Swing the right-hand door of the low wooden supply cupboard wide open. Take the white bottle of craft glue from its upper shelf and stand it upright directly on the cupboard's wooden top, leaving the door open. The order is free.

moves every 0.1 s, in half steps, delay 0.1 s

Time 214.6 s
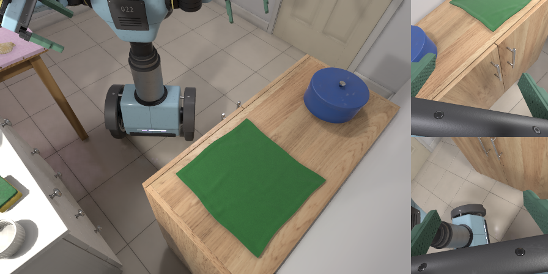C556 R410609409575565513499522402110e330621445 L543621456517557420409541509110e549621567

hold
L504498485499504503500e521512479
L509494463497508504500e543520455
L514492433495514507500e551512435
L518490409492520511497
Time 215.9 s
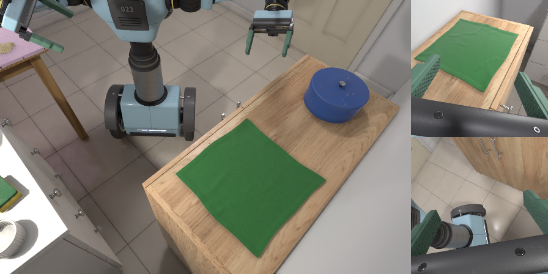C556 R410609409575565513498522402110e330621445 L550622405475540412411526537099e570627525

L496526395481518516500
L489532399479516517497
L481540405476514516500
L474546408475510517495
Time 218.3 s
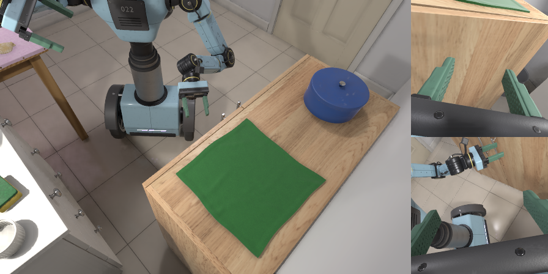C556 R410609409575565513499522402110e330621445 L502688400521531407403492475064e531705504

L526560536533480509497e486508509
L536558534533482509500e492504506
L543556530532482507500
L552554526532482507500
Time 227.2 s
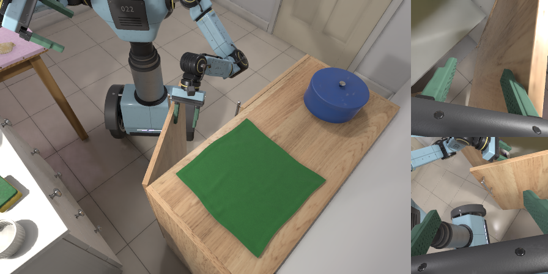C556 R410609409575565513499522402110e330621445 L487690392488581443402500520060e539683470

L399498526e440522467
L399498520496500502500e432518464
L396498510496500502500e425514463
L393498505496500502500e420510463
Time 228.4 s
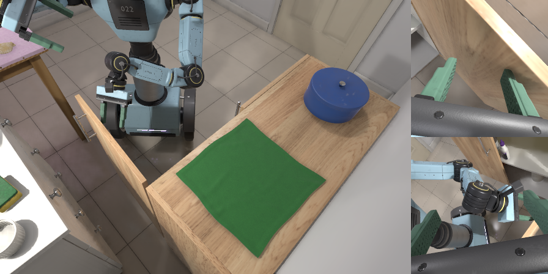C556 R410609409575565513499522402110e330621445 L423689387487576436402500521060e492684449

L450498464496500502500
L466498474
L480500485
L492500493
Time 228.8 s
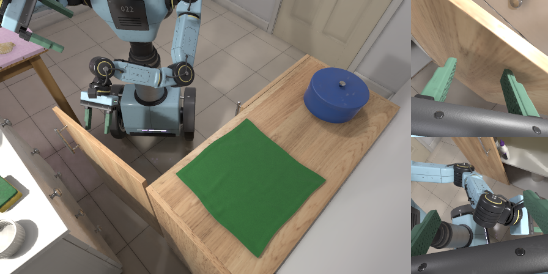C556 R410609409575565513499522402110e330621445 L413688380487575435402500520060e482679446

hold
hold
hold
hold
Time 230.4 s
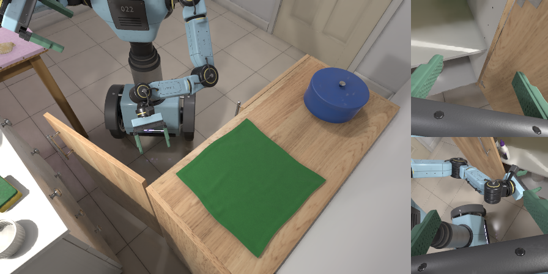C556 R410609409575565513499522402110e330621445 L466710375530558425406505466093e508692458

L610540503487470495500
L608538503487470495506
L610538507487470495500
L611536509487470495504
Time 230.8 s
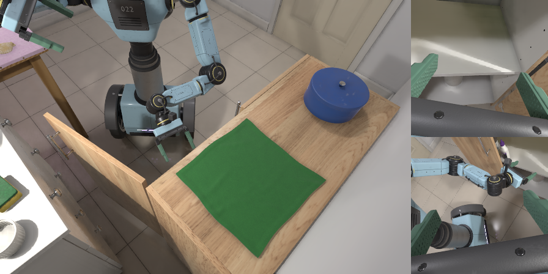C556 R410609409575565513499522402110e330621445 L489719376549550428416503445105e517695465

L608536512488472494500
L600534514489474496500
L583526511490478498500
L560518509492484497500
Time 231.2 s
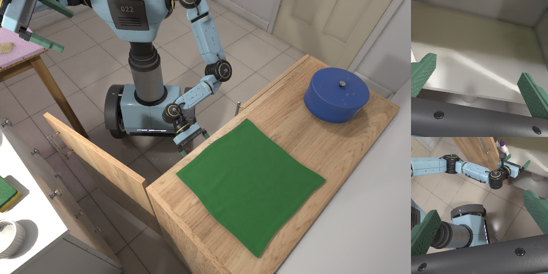C556 R410609409575565513499522402110e330621445 L512726379564542436429500430109e523696471

L529510506
hold
hold
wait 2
L504500500500492500496
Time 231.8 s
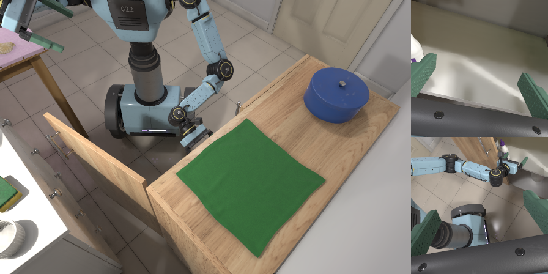C556 R410609409575565513499522402110e330621445 L518728380568539438432499426109e525696473

L512500501501484502485
L518500505502474504500
L521502507502468504488
L521502507502466504500
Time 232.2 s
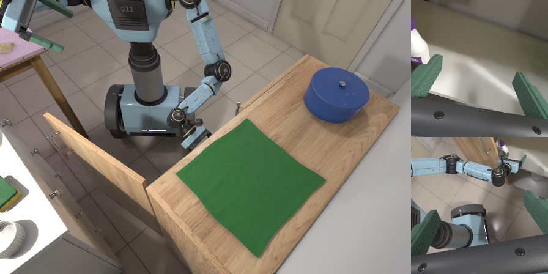C556 R410609409575565513499522402110e330621445 L520728380574540446441499419094e522696471

L522500509502466504489
L522500509502466504500
L520500508502466504489
L520502508502464504500
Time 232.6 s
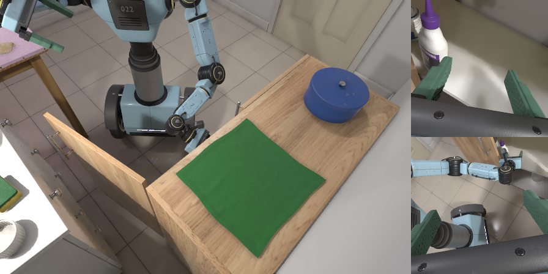C556 R410609409575565513499522402110e330621445 L525728382584543466463499407071e515696465

L520502510502464504490
L522500509502464504500
L522500509502466504494
L525500510500466504500
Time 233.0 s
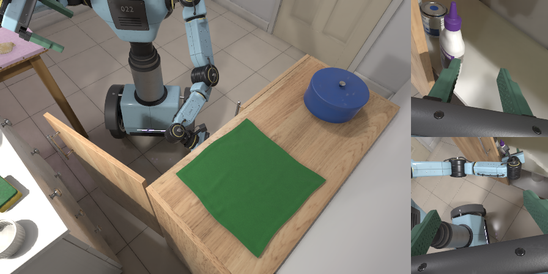C556 R410609409575565513499522402110e330621445 L529729384589545490489499401050e507692458

L530502512500466504500
L536502514500466504500
L535502512500468504497
L531500509501474502500
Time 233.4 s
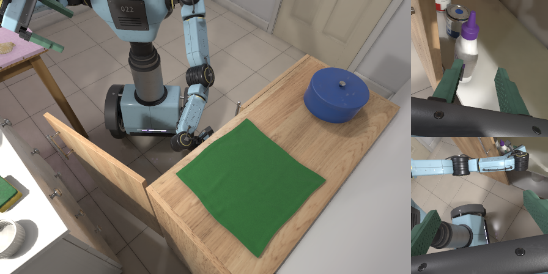C556 R410609409575565513499522402110e330621445 L535729387587548513515499401044e503686451

L520500506501482502500
L509500505
hold
hold
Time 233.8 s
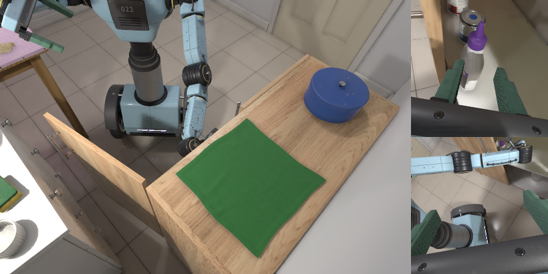C556 R410609409575565513499522402110e330621445 L540729389583549525529500404041e500679446

hold
L512502507
L527506514500500500503
L539508521
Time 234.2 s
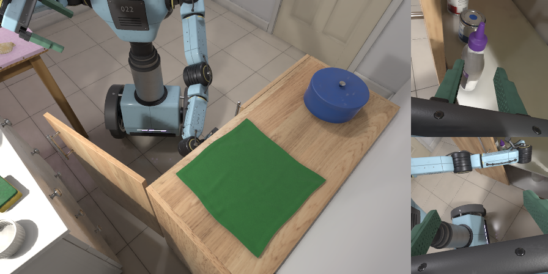C556 R410609409575565513499522402110e330621445 L541729389583549525529500404041e502681447

L546506522
L547508520500498500500
L542506513
L532504511
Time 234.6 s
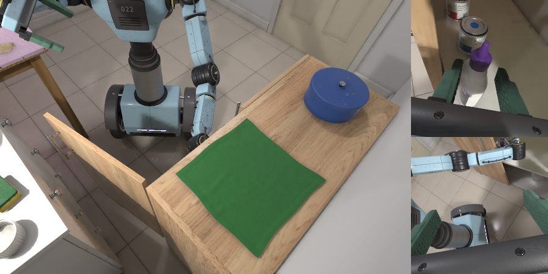C556 R410609409575565513499522402110e330621445 L550731394583549525529500404044e509685452

L521502507
L511502504
L504500500
hold
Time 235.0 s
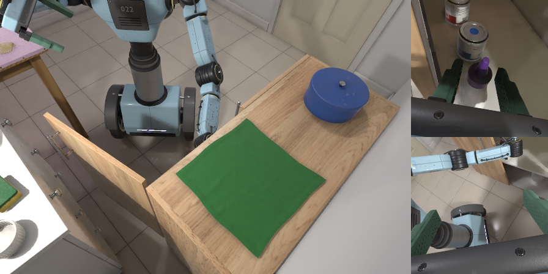C556 R410609409575565513499522402110e330621445 L555731396583549526529500404044e512685454

L500500500499500498460
L500500500500500500460
L500500500500500500461
hold
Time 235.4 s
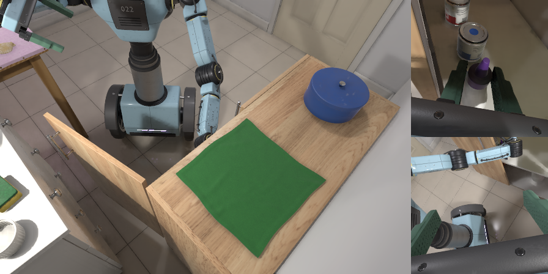C556 R410609409575565513499522402110e330621445 L555732396583549526529500404029e513686454

hold
hold
L491490491500504500500
L480480481500508500500
L461480461500520500500
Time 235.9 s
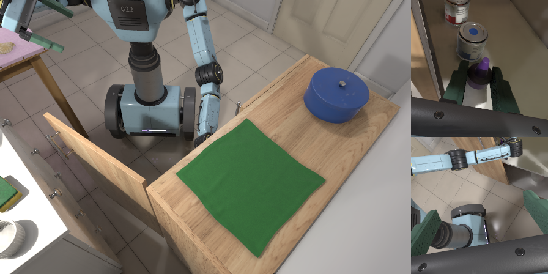C556 R410609409575565513499522402110e330621445 L555731395583549525528500404029e512685454

L445486446500532500500
L439490452499538498500
L444490467499538498500
L450486480500538500500
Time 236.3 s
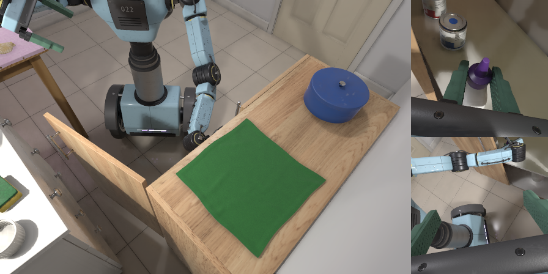C556 R410609409575565513499522402110e330621445 L545728385587549507508500400029e510687454

L452478483500538500500
L454470487501536497500
L456462488501536497500
L457456489500538500500
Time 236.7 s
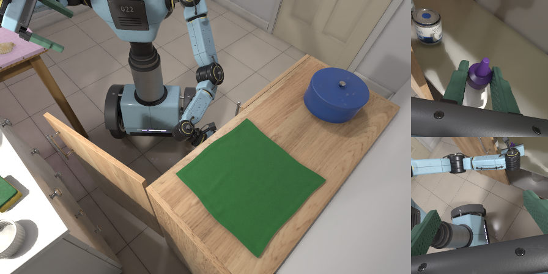C556 R410609409575565513499522402110e330621445 L534723381585549483480500402029e514691460

L457450494500538500500
L457442498499538498500
L458438500499536498500
L458432505500538500500
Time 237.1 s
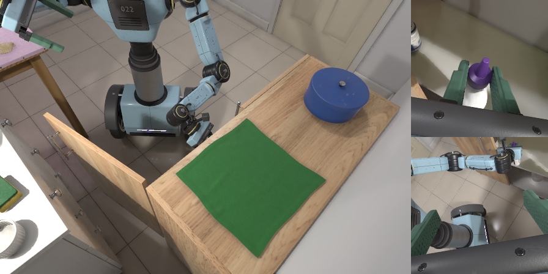C556 R410609409575565513499522402110e330621445 L525713380577549459453500412029e522692465

L458428509500538500500
L460420513499538498500
L463414516499536498500e532484507
L469404519500536500500
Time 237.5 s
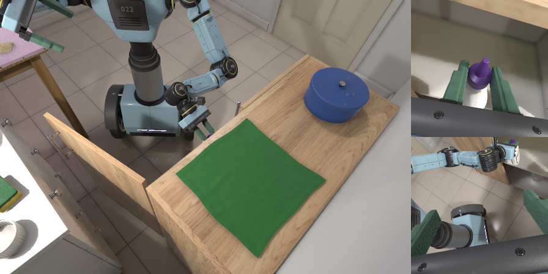C556 R410609409575565513499522402110e330621445 L515698382562549439430500428029e530689468

L476396520498536501500
L485392520497532499500
L495392522499530498500
L505390524500526500500
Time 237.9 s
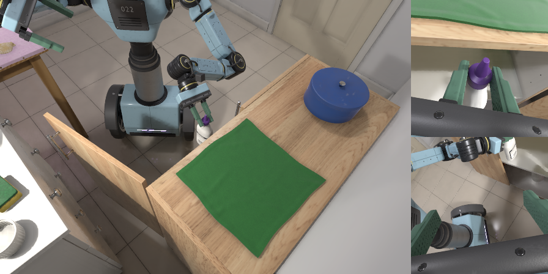C556 R410609409575565513499522402110e330621445 L510677386545549425414500449029e538683468

L514392524498524501500
L526396523498518501500e532456498
L540400523497514499500e531456500
L557410517497508499500e536456510
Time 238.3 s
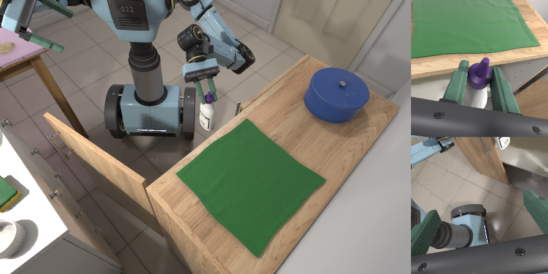C556 R410609409575565513499522402110e330621445 L512654391530550419406500465029e545673467

L574420511e540456519
L588434504e540462527
L598450500500496500500e539470535
L607466495500490500500e533480537
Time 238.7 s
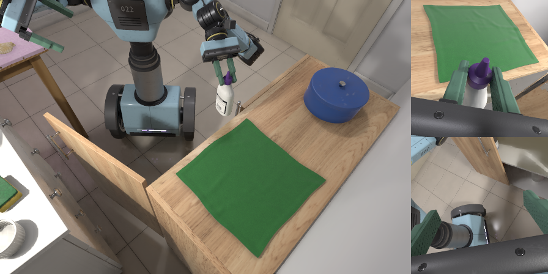C556 R410609409575565513499522402110e330621445 L527637394527549417405500469029e553664471

L607478493499488498500
L610488494499488498500
L611492495500488500500
L612496497498488501500e517496536
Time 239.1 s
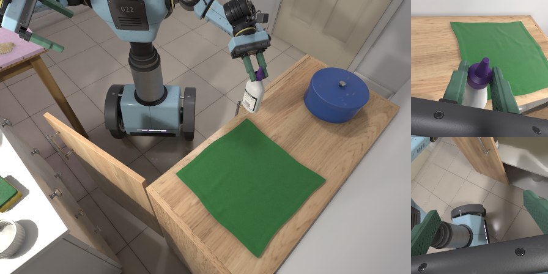C556 R410609409575565513499522402110e330621445 L550632393533549420408501462029e560660479

L606504498498488501500
L581522494500490500500
L549536492
L524538491
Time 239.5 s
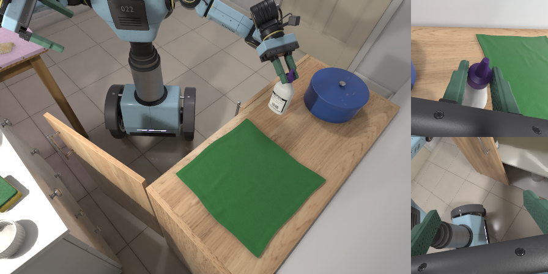C556 R410609409575565513499522402110e330621445 L572634392539549422411500455029e563659486

L511530495500498500500
L504514498
L497504499
hold
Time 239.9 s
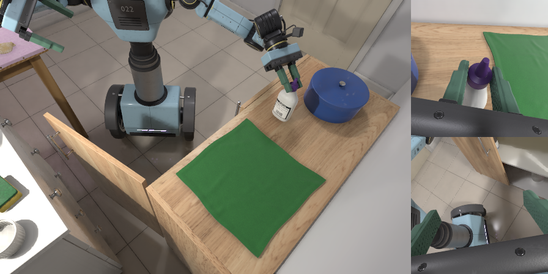C556 R410609409575565513499522402110e330621445 L576640391540549423411500454029e563662489

hold
hold
L500504500
L500508500
L500510500
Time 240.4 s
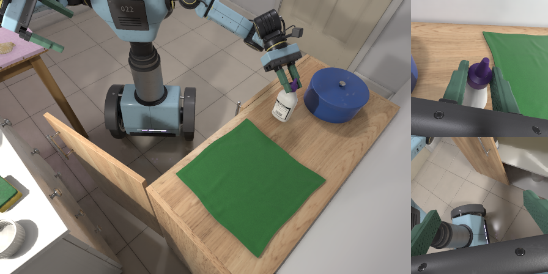C556 R410609409575565513499522402110e330621445 L576641391540549423411500454029e563663489

L500510500
L500510500
L499510503e496512502
L499510503
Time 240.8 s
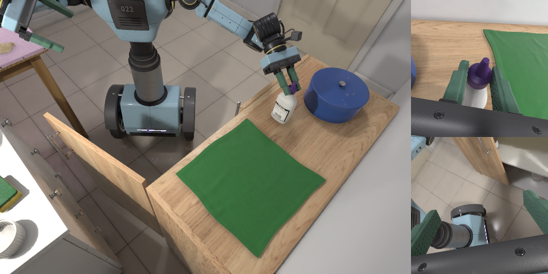C556 R410609409575565513499522402110e330621445 L576643391540549423411500454029e563664490

L500510500
R500500500 L500498500
hold
hold
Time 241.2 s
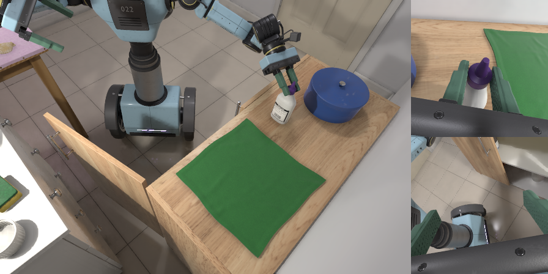C556 R410609409575565513499522402110e330621445 L576644391540549423411500454029e562665490

hold
hold
hold
L500500500500500500535
hold
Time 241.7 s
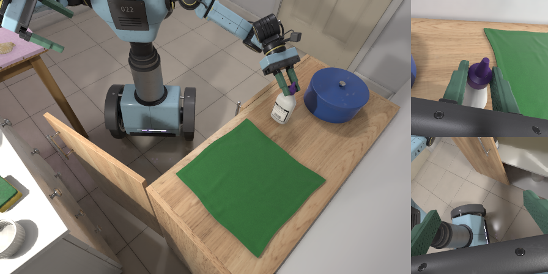C556 R410609409575565513499522402110e330621445 L576644391540549423411500454030e562665490

hold
hold
hold
hold
L497500504500500500508
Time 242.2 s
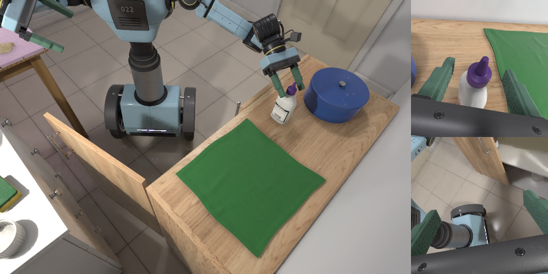C556 R410609409575565513499522402110e330621445 L576644391540549423411500454064e562665490

L489496519
L481492538500500500521
L471488560
L464486573500500500517e499520529
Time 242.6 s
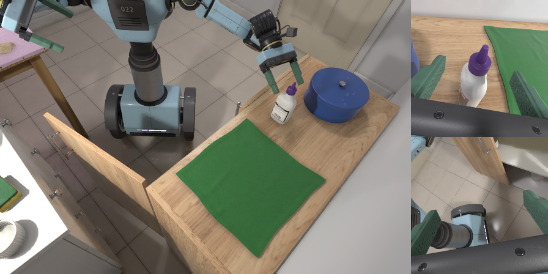C556 R410609409575565513499522402110e330621445 L573643397540549423411500454088e563665492

L461486576e493524523
L464488568500500500508e495520518
L472492553e499510516
L482494535e503498516
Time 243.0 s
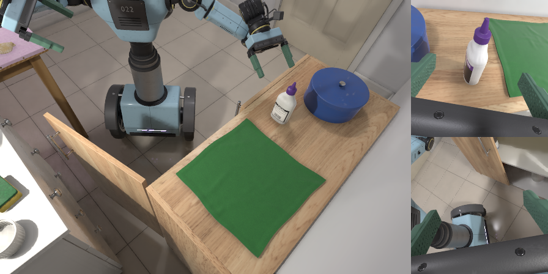C556 R410609409575565513499522402110e330621445 L565640412540548422411500454110e562670498

L491496518
hold
hold
hold
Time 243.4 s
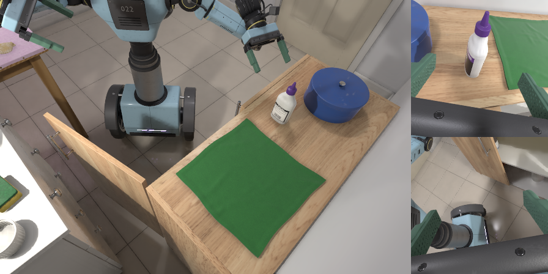C556 R410609409575565513499522402110e330621445 L563639415540549423411500454110e562670500

hold
hold
hold
hold
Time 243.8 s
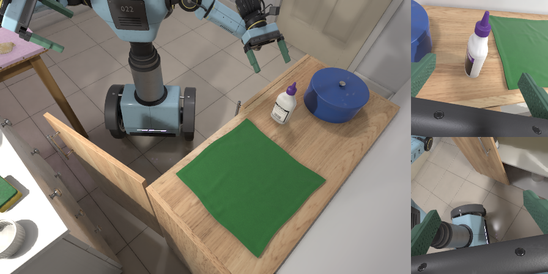C556 R410609409575565513499522402110e330621445 L563639415540549423411500454110e562670500

hold
hold
hold
hold
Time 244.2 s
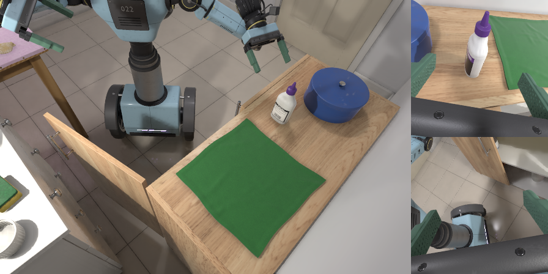C556 R410609409575565513499522402110e330621445 L563639415540549423411500454110e562670500

done
